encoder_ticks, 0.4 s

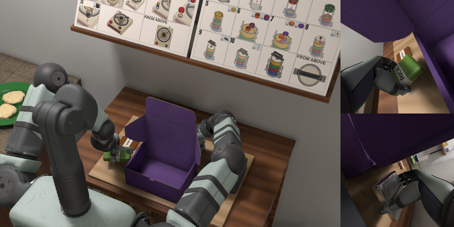R joints 99 13 46 52 8 -54 -117, 613 -50 68, 17 12 -98, -24 97 8, 81, tips 13 -10 103, 18 87 105, 3 82 105, -10 81 102. L joints 128 9 30 122 48 22 33, 478 177 59, 0 0 -100, -92 -39 0, 54, tips 13 -6 104, 18 -73 106, 3 -73 105, -11 -73 102. Torso joints 739. Base. Camera -416 -463 1286, 65 31 -69, 43 -91 -1
3170,2196,2576,2636,2142,1438,720,81,13,-10,103,18,87,105,3,82,105,-10,81,102,3500,2149,2388,3437,2595,2301,2422,54,13,-6,104,18,-73,106,3,-73,105,-11,-73,102,739,0,0,2048

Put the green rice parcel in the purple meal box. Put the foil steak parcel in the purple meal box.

3170,2196,2575,2635,2142,1437,720,68,13,3,106,18,79,107,3,76,105,-10,81,102,3515,2153,2393,3444,2597,2289,2420,39,13,-18,104,18,-67,106,3,-71,105,-11,-70,102,739,0,0,2048
